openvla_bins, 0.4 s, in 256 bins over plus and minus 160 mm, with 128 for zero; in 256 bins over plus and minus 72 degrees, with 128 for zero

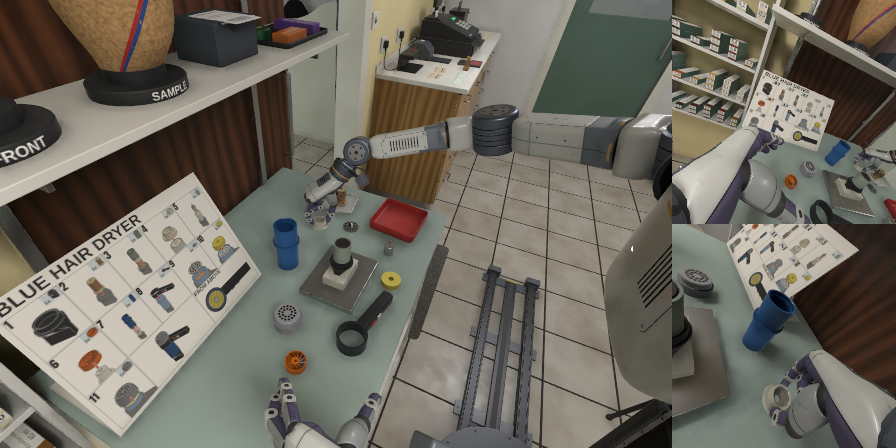R -46 -14 989, -3 77 63, -97 13 -21, 17, tips 15 25 124, 15 69 125, 7 45 63, -10 43 56, -22 41 51. L -10 219 447, 8 -17 98, 99 9 -6, 96, tips 15 12 123, 21 -106 124, 4 -106 125, -13 -107 122, -28 -104 102. Base. Camera 688, 3 -77 -64

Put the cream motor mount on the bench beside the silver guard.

126 145 147 128 128 128 4 128 128 128 128 128 128 128 128 128 128 128 128 128 128 128 128 128 128 128 128 128 255 128 128 128 128 128 128 128 128 128 128 128 128 128 128 128 128 128 128
